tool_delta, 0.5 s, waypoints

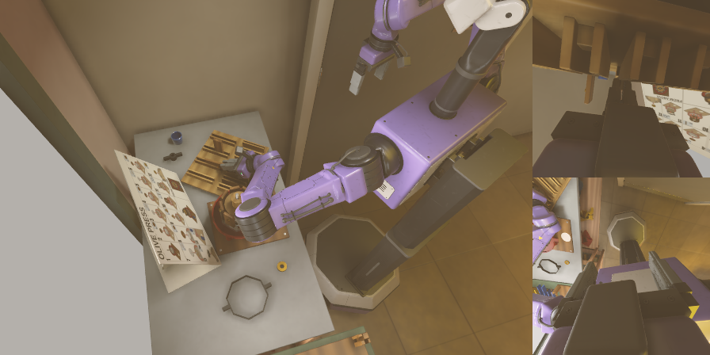R 302 653 720, 0 100 0, 79 0 61, 94. L -132 1027 673, -80 52 30, -38 -4 -93, 8. Base. Camera 1085, 2 86 52, 100 -2 0

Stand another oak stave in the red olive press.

R500500500 L467503479500502500492 B500500500
